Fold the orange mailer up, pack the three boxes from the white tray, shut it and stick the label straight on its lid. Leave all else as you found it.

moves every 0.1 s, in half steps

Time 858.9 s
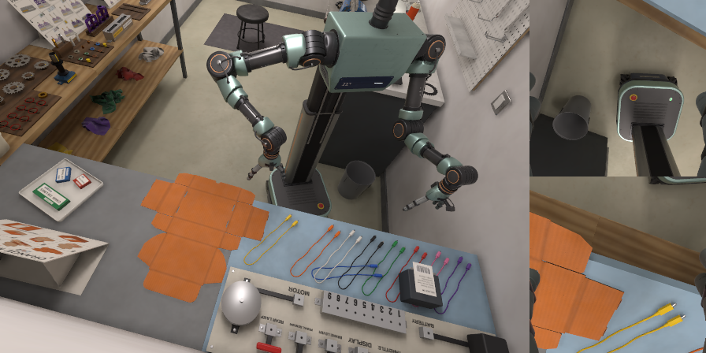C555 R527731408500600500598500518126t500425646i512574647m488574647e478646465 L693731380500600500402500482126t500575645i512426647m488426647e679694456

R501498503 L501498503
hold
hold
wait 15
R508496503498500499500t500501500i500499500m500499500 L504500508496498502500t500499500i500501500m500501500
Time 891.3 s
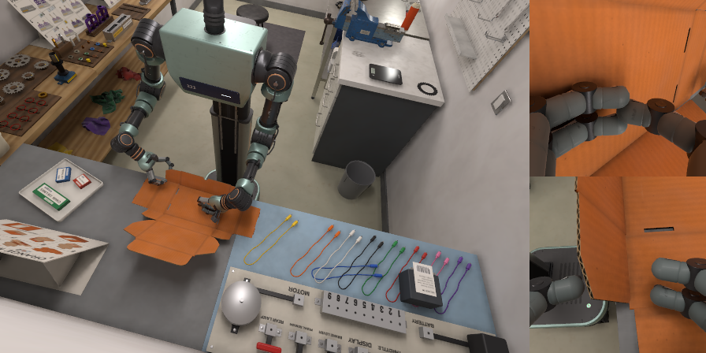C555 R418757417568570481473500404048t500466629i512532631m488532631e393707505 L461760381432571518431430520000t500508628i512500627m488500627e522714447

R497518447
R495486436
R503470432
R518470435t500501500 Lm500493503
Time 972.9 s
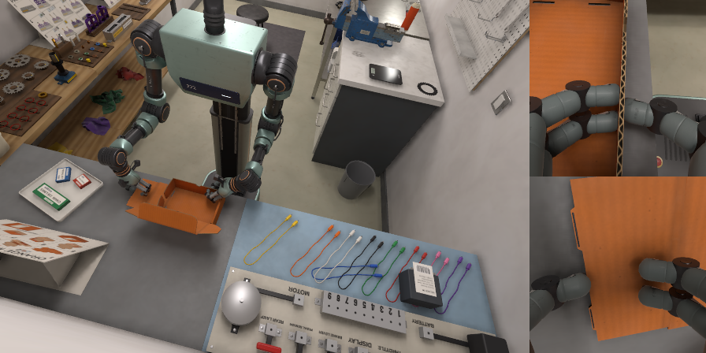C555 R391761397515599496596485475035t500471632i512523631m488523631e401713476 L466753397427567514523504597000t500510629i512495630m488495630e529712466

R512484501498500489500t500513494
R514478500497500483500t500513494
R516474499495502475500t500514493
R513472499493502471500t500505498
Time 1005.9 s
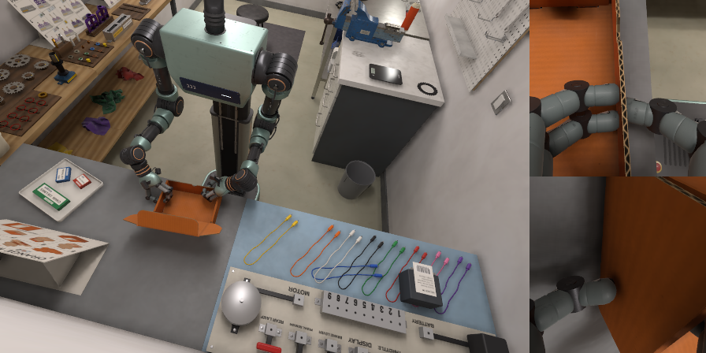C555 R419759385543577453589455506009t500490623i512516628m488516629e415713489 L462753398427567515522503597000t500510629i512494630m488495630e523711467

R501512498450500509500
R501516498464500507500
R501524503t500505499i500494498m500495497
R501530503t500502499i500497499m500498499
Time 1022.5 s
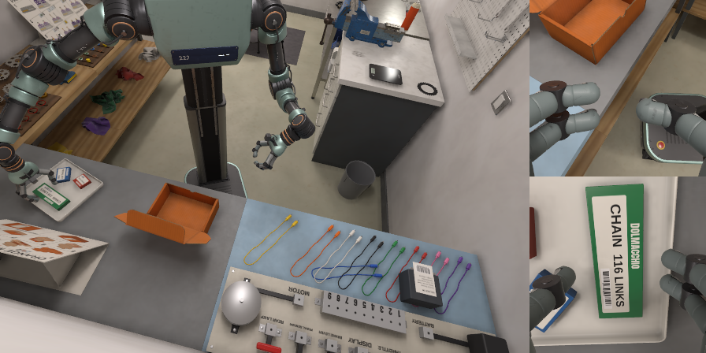C555 R305747386510599495450500413070t500456646i512543647m488543647e334647448 L513709410429567477472503596026t500522629i512479631m488479631e539687500

hold
hold
hold
R501496503
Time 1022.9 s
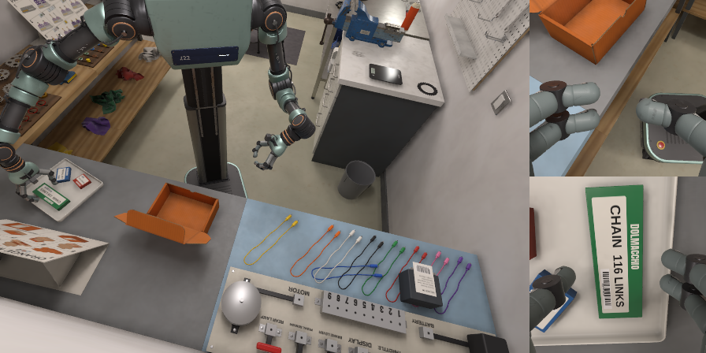C555 R305746386509599495450500413070t500456646i512543647m488543647e334647448 L513709410429567477472503596026t500522629i512479631m488479631e539687500

hold
R503496502
hold
hold
R498524506t500501500i500499500m500499500
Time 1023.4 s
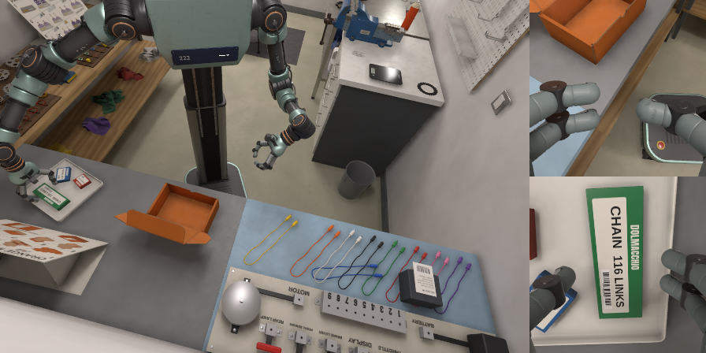C555 R305746386509599495450500413070t500456646i512543647m488543647e334646448 L513709410429567477472503596026t500522629i512479631m488479631e539687500

R496548509502502501500
R500554507
R502540501
R502528501
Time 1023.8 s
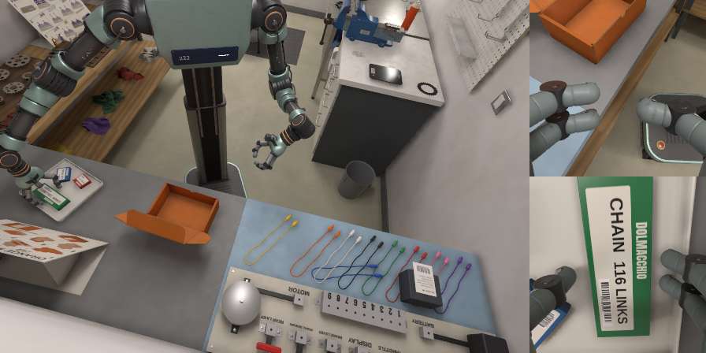C555 R304756387509599495449501414069t500457646i512543647m488543647e341655443 L513709410429567477472503596026t500522629i512479631m488479631e539687500

R502520504
hold
hold
hold
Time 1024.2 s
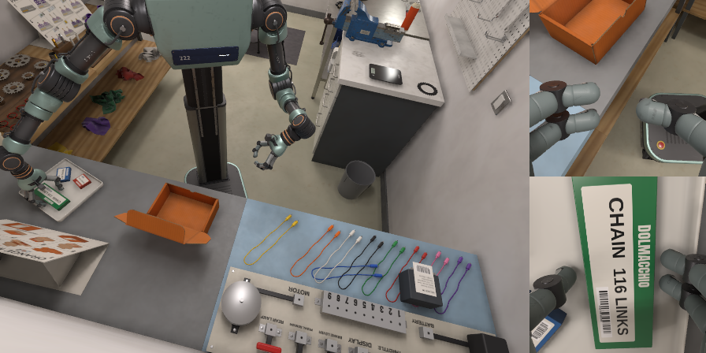C555 R304759387509600495449500414069t500457646i512542647m488543647e343657440 L513709410429567477472503596026t500522629i512479631m488479631e539687500

Rt500504500i500496500m500496500
R502500501t500512500i500488500m500488500
Rt500512500i500488500m500488500
R502500504t500510500i500489500m500488500
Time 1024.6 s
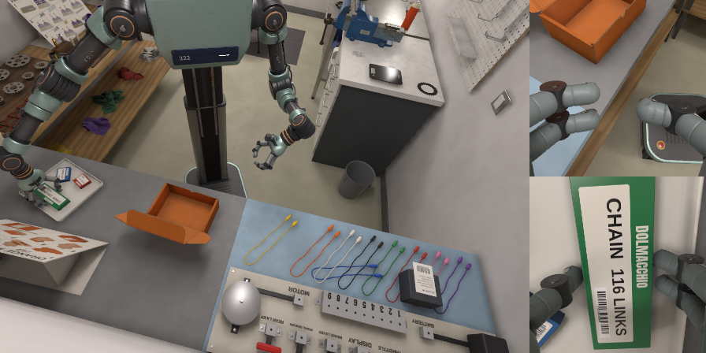C555 R304759386508600495449500414054t500465646i512535647m488537646e343657440 L513709410429567477472503596026t500522629i512479631m488479631e539687500

Rt500499500i500499500m500495500
Rt500501499m500500501
Rt500507499i500495499m500496500
Rt500514497i500490498m500492499
Rt500518496i500486497m500488498
hold
Ri500486497m500487498
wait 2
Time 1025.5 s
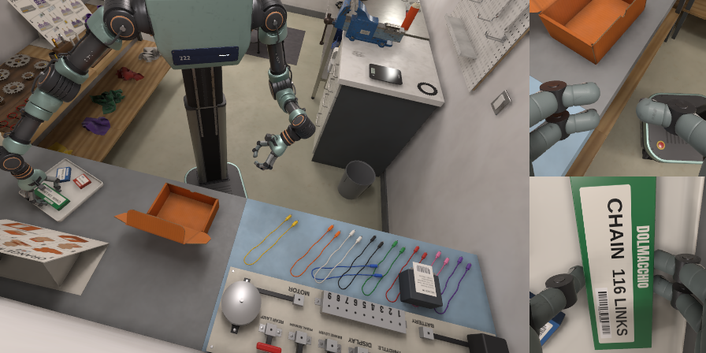C555 R304759386508600495449500414050t500467645i512534647m488534646e343657440 L513709410429567477472503596026t500522629i512479631m488479631e539687500

R502484504
R503468502
R518444491498498499500
R544432482498496499500
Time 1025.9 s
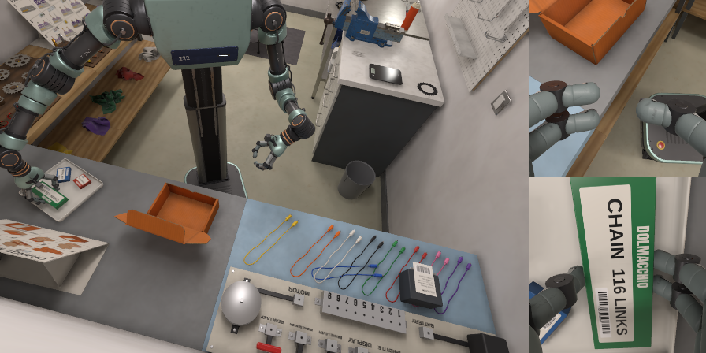C555 R306752385509599495450500413050t500467645i512534646m488534646e338653445 L513709410429567477472503596026t500522629i512479631m488479631e539687500

R577436473500494500500
R601452463500492500500
R616466466501492498500
R618472480501492498500
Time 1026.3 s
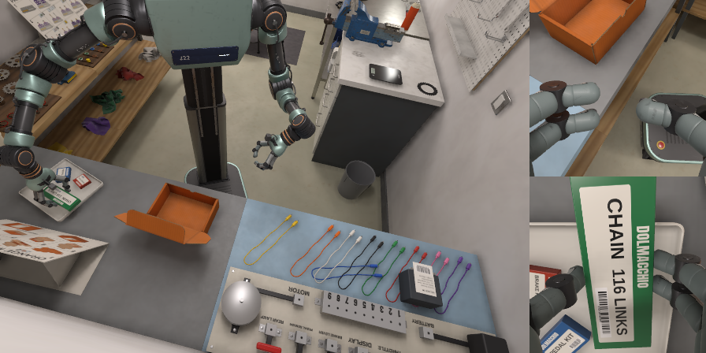C555 R327743378509600496454500411050t500467645i512534646m488534646e333646449 L513709410429567477472503596026t500522629i512479631m488479631e539687500

R622476499498492499500
R624476517498494499500
R627476527501494498500
R627476527501494498500
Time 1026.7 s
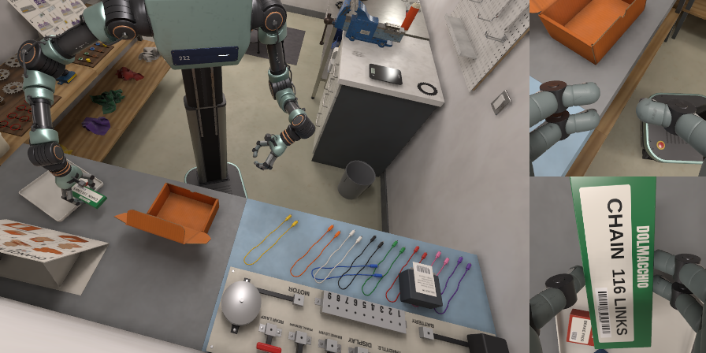C555 R352739381509600496459500409050t500467645i512534646m488534646e332644452 L513709410429567477472503596026t500522629i512479631m488479631e539687500

R627478527498492499500
R627478527498492499500
R627478524501492498500
R629478524501494498500
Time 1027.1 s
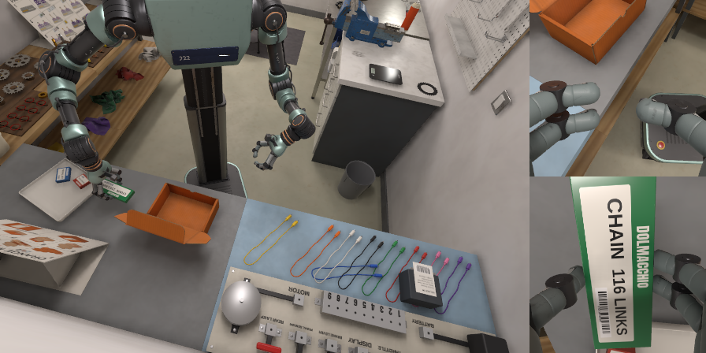C555 R375736385509599496463500407050t500467645i512534646m488534646e338655457 L513709410429567477472503596026t500522629i512479631m488479631e539687500

R627482517500494500500
R626486507500494500500
R629490492500494500500
R627494481500494500500
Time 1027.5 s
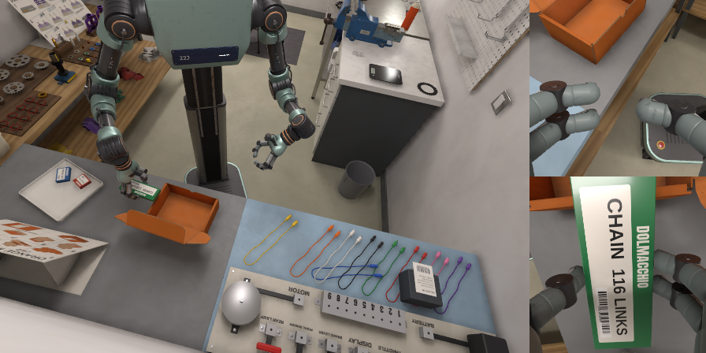C555 R404734386509599497468500405050t500467645i512534646m488534646e362678461 L513709410429567477472503596026t500522629i512479631m488479631e539687500

R629500475500494500500
R626504473500494500500
R624510471
R623516470
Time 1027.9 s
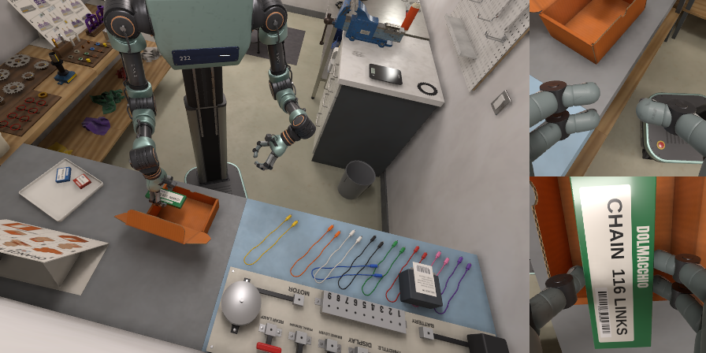C555 R427735380510600497471500404050t500467645i512534646m488534646e398689457 L513709410429567477472503596026t500522629i512479631m488479631e539687500

R582512479
R535502492
hold
hold
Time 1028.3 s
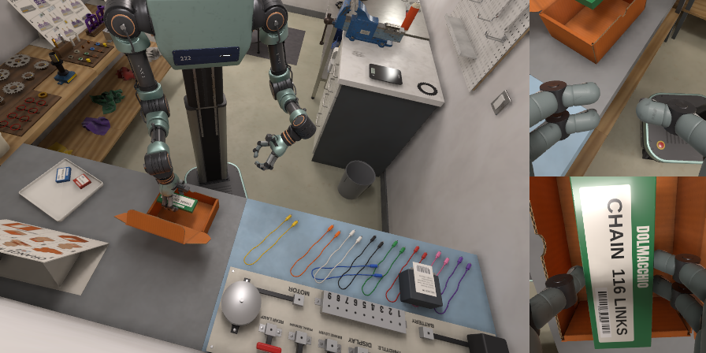C555 R438737377509600497471500404050t500467645i512534646m488534646e411689455 L514709410429566477472503596026t500522629i512479631m488479631e539687500

hold
hold
R499498502
R497500501
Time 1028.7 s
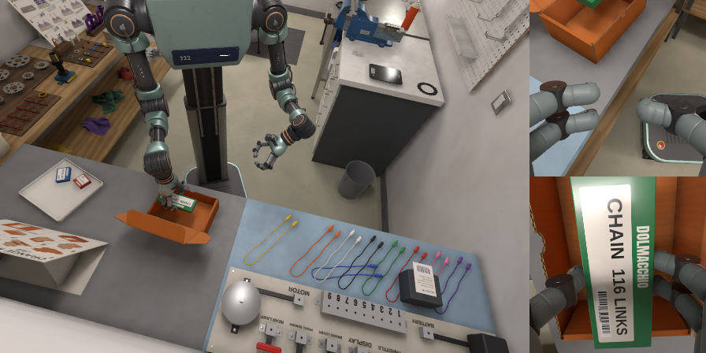C555 R438737377510599497471500404050t500467645i512534646m488534646e411689455 L513709410429567477472503596026t500522629i512479631m488479631e539687500

hold
hold
hold
hold
